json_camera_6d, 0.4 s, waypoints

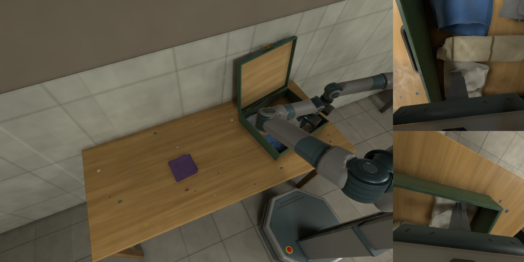R 740 -67 1358, -7 61 79, 61 65 -44, 0. L 677 -25 1333, 18 43 88, -62 -65 44, 0. Base. Camera 1168, -4 -54 -84
{"right": {"position": [0.740, -0.067, 1.358], "rotation": [0.787, -0.454, 0.418, 0.613, 0.653, -0.445], "gripper": 0.000}, "left": {"position": [0.677, -0.025, 1.333], "rotation": [-0.767, 0.623, -0.151, -0.616, -0.652, 0.441], "gripper": 0.000}, "base": [0.000, 0.000, 0.000]}

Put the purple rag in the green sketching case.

{"right": {"position": [0.737, -0.089, 1.328], "rotation": [0.790, -0.450, 0.416, 0.608, 0.658, -0.444], "gripper": 0.009}, "left": {"position": [0.673, -0.048, 1.304], "rotation": [-0.776, 0.611, -0.153, -0.605, -0.656, 0.451], "gripper": 0.009}, "base": [0.000, 0.000, 0.000]}
